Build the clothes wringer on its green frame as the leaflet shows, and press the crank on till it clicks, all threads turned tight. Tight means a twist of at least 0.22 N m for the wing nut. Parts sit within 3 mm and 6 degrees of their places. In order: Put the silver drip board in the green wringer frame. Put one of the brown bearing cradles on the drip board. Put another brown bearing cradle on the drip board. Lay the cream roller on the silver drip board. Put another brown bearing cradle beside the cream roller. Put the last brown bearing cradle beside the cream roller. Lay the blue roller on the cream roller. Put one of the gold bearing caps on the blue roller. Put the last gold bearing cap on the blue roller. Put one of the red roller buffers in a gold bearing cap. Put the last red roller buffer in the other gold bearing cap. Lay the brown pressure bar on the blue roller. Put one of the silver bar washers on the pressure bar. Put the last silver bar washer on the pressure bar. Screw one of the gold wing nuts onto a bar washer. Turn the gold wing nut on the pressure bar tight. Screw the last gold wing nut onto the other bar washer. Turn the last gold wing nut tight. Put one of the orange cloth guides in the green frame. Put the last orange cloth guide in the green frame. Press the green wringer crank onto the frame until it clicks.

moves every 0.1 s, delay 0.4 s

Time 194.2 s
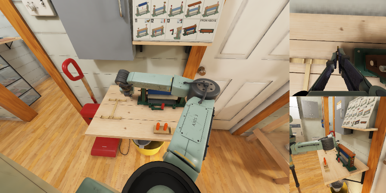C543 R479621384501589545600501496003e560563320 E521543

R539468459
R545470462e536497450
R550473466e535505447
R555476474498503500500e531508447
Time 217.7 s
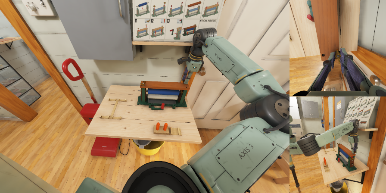C543 R572587379501599513526487596015e587553286 E521543

R501500501501559509500e499496498
R501500501501558509500
R501500501501559508500
R500500500501559507500
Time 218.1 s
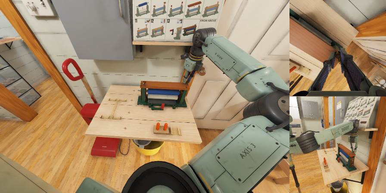C543 R572587379502599514591493542015e586549285 E521543

R500500500500558508500
R500500500500558508500e500501501
R500500500501559508500e502505501
R500500500501560508500
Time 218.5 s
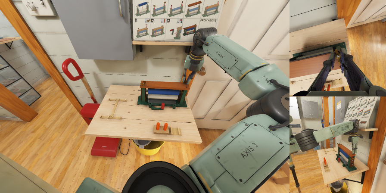C543 R572587380501599514591505458015e586546284 E521543

R500500500501559509500e500498498
R500500500501560509500e501502500
R500500500501559509500
R500500500501558508500e499495499
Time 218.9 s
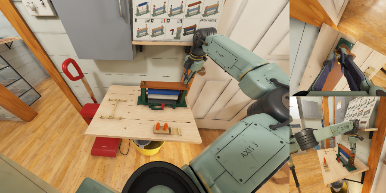C543 R572587380502599514528513405015e585546284 E521543

R500499500500555508500
R500499500500536505500
hold
hold
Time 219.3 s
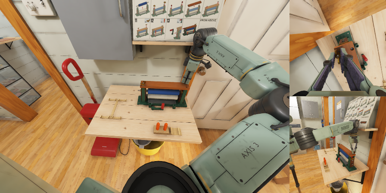C543 R572587380501599514444512418015e585545284 E521543

hold
hold
hold
hold
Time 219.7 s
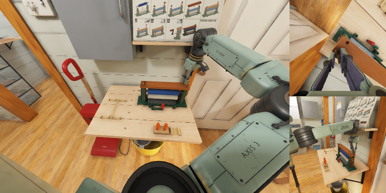C543 R572587380501599514415508448014e584543283 E521543

R500498500
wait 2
R500498500500476497533
R500498500500453493500
R500499500500442492500
R500501500499441492500
R500501500499441492500
R500500500500441491500
R500500500500441492500
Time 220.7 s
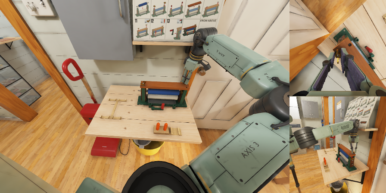C543 R572587380501599514429510430018e585544284 E521543

R500500500499442492500
R500501500499441491500
R499500500500440491500
R500500499500441492500
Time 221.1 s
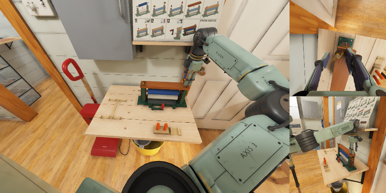C543 R572587380501599514508513401048e586548285 E521543

R500500500499442492500e501510504
R500500500499442492500
R500501500499440492500
R501500500500441491500
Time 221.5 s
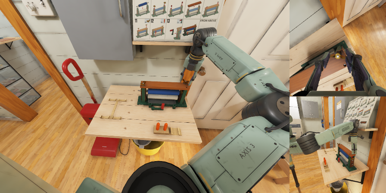C543 R572587380502599514581507442048e587551286 E521543

R500500500500442491500
R500500500499440492500
R500500500499442492500
R500500500499441492500
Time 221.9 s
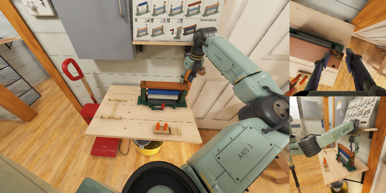C543 R572586379501599514594494534048e587554287 E521543

R499500500500440491500
R500500501500442492500e499493499
R500500500499442492500
R500499500499442491500
